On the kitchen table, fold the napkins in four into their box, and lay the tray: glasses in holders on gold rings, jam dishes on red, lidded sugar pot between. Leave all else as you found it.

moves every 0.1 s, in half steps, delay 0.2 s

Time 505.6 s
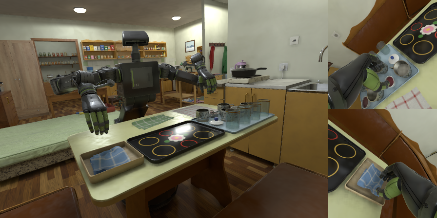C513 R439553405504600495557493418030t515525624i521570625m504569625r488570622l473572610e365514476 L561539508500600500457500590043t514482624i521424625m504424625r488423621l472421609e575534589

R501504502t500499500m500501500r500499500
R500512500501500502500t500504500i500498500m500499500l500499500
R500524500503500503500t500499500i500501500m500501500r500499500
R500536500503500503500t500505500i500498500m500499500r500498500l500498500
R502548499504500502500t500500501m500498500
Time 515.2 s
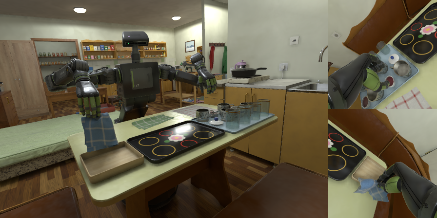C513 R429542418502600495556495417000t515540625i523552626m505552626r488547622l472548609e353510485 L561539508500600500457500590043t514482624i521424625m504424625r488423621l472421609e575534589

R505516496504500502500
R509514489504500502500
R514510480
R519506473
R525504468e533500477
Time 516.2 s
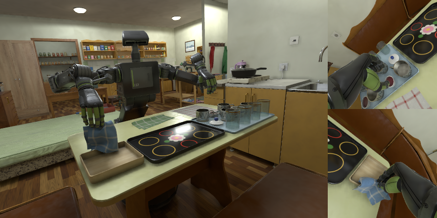C513 R435549409500600501557500418000t515540625i523552626m505552626r488547622l472548609e364511477 L561539508500600500457500590043t514482624i521424625m504424625r488423621l472421609e575533589

R523516469501500502500
R523522472501500502500
R520526474501500502500
R519526476501500502500
R517528477501500502500
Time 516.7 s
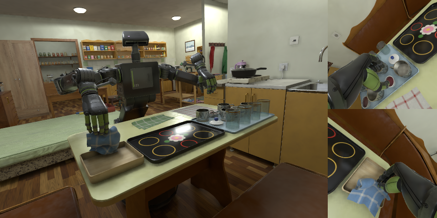C513 R442555399499600502557502418000t515540625i523552626m505552626r488547622l472548609e376514471 L561539508500600500457500590043t514482624i521424625m504424625r488423621l472421609e575534589

R517530477501500502500
R516532478501500502500
R515530481503500503500
R512530484
R512532484501500502500
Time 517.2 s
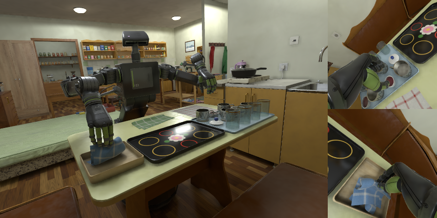C513 R446564393497600505557505418000t515540625i523552626m505552626r488547622l472548609e386517468 L561539508500600500457500590043t514482624i521424625m504424625r488423621l472421609e575534589

R511530485501500502500
R511528488503500503500
R508524491
R505518493
R502510496
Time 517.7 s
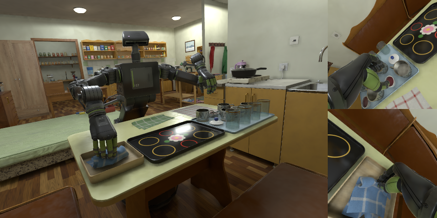C513 R449571389495600507557508418000t515540625i523552626m505552626r488547622l472548609e394519467 L561539508500600500457500590043t514482624i521424625m504424625r488423621l472421609e575534589

R502504499
hold
hold
hold
R503498497
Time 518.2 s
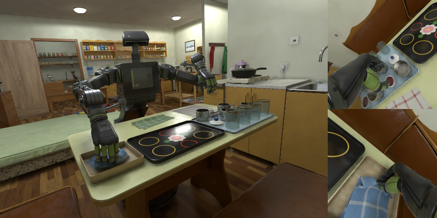C513 R450574387495600507557508418000t515540625i523552626m505552626r488547622l472548609e397520466 L561539508500600500457500590043t514482624i521424625m504424625r488423621l472421609e575534589

R505494493
R508494491
R509496489
R505498493
R502498499t502520492m500494497l500501500
R500498500t501513495i497494497m499499498r499505500l499505501
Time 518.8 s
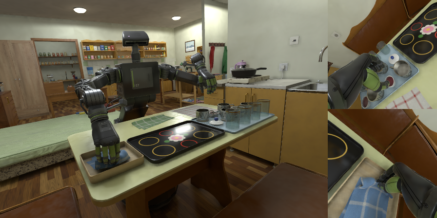C513 R452574385495600507556509418000t515540625i523552626m505552626r488547622l472548609e402520466 L561539508500600500457500590043t514482624i521424625m504424625r488423621l472421609e575534589

Rt501498498i498505499m499507499r499515501l499514501
Rt500488499i499513499m500513499r500516500l500518501
Rt501485500i499514500m500513500r501510499l501514500
Ri500510500m500508501r501507499l501507499
Rt500495500i500503500l501503499
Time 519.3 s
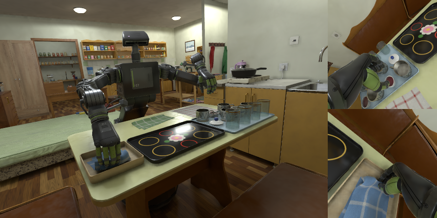C513 R452574384495600507556508418011t515535624i521561625m504562625r487562622l471564610e403520466 L561539508500600500457500590043t514482624i521424625m504424625r488423621l472421609e575534589

Rt500499500
hold
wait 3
R500494503r500501500
R500490503t500499500i500501500m500501499r500502500l500501500
R498482501
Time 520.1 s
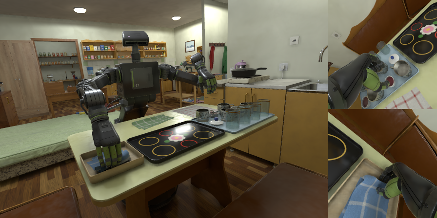C513 R452574384495600507556508418025t515527624i521567625m504567626r488567621l472569609e403520466 L561539508500600500457500590043t514482624i521424625m504424625r488423621l472421609e575534589

R497474503t500498500i500502500m500502500r500502500l500502500
R498466504
R498462507499500498500t500498500i500502500m500502500r500502500l500503500
R496458514496500495500l500502500
R494454524492498494500t500497500i500503500m500502500r500502500l500503500e443486505
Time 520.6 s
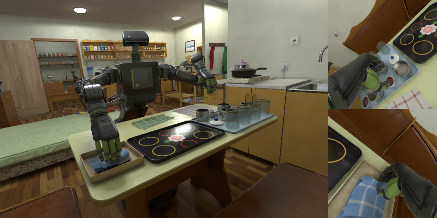C513 R452568385495600506556508418029t515525624i521569625m504569625r488569621l472571609e402518466 L561539508500600500457500590043t514482624i521424625m504424625r488423621l472421609e575534589

R489450533491496492500t500498500m500502500
R489448542489496491500t500497500i500503500m500503500r500502500l500502500
R490454549489494491500m500502500
R492460555492492494500t500498500m500502500r500502500l500502500
R495468563496488495500
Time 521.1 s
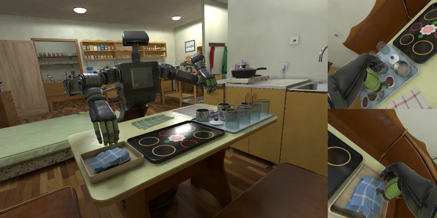C513 R450556392501600498559498419035t515522624i521572625m504572625r488572622l472574609e386515468 L561539508500600500457500590043t514482624i521424625m504424625r488423621l472421609e575534589

R495472571497486497500t500498500i500502500m500502500r500502500l500502500
R494478575499484498500
R495482576500484500500r500502500l500501500
R498484568503484500500l500501500
R499486557503486500500t501499500m500501500
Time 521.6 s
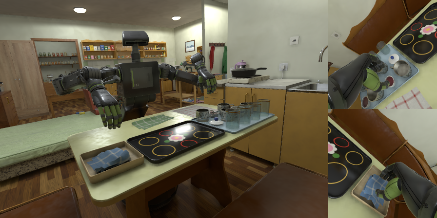C513 R449549410505600494568492427040t515519624i521575625m504575625r488575622l472577609e370514474 L561539508500600500457500590043t514482624i521424625m504424625r488423621l472421609e575534589

R499490538503490500500e482492510
R498494525500494500500t500499500e490492506
R499494514e493494504
hold
hold
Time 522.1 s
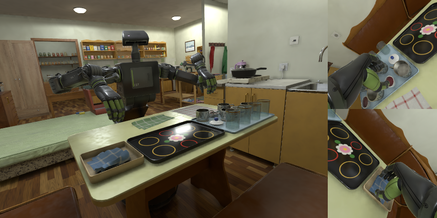C513 R448547421505600495574493433042t515518624i521575625m504576625r488576622l472577609e363512478 L561539508500600500457500590043t514482624i521424625m504424625r488423621l472421609e575533589

hold
hold
hold
R502500509500496500500
R506500519501492502500
R511500533501484502500
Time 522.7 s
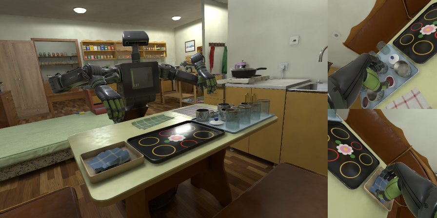C513 R448547422505600495574493434042t515518624i521575625m504576625r488576622l472577609e363512478 L561539508500600500457500590043t514482624i521424625m504424625r488423621l472421609e575534589

R515500548500478500500m500499500
R519502561500472500500
R522504571501466502500
R524504575501464502500
R524504575501464502500t500501500i500499500r500499500
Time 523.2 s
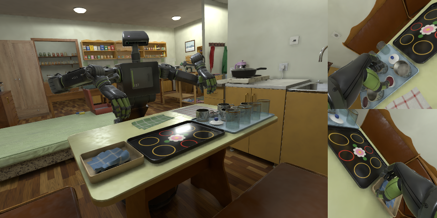C513 R453548436505600497588494452041t515518624i521575625m504575625r488576622l472577609e361512479 L561539508500600500457500590043t514482624i521424625m504424625r488423621l472421609e575534589

R524504575501464502500i499500500
R525504574501466502500
R525504574501466502500
R524504575501464502500i500499500l500499500
R524506575501464502500
